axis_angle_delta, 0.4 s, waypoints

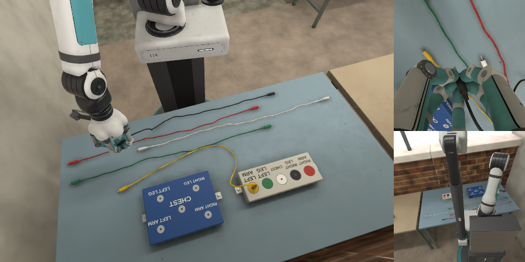R 454 -184 947, 19 -7 -98, -29 95 -13, 11, tips 0 -15 143, 13 -2 145, 9 10 143, -8 9 142, -9 -3 145. Base. Camera 731 74 1522, -46 0 -89, 9 99 -5

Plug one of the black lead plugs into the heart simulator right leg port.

position: 8.1 13.1 0.3; rotation: 0.68 0.03 0.73 10.3; gripper: 0.0; thumb: 0.0 1.5 -1.0; index: -3.3 0.6 -2.7; middle: -1.8 -1.9 -1.8; ring: 1.7 -1.6 -1.6; little: 3.1 0.9 -2.7
base: 0.0 0.0 0.0
